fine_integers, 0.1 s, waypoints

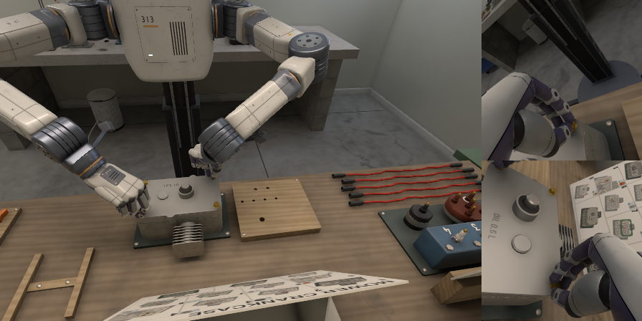R 560 -89 115, 2 3 -100, 42 91 4, 1, tips 13 39 124, 23 55 125, 6 54 124, -10 42 58, -22 41 53. L 461 101 121, -4 -2 -100, 96 26 -5, 0, tips 16 -43 121, 23 -54 124, 6 -54 123, -10 -43 56, -22 -42 51. Base. Camera 991 81 604, -76 14 -63, 16 99 3
55994,-8861,11545,6651,30528,563,91,1293,3855,12371,2344,5477,12462,582,5415,12416,-1006,4185,5801,-2245,4112,5287,46065,10062,12123,-18923,-24797,701,0,1572,-4308,12148,2342,-5373,12395,608,-5357,12317,-991,-4331,5594,-2244,-4204,5078,0,0,0

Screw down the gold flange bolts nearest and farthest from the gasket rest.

56016,-8665,10795,6704,30615,541,0,1498,3941,12379,2346,5625,12499,639,5619,12475,-1006,4131,6016,-2143,4019,5529,46123,10349,11279,-18831,-24793,614,0,1590,-4202,12198,2324,-5369,12382,611,-5457,12371,-1005,-4288,5687,-2208,-4215,5148,-2,-14,3
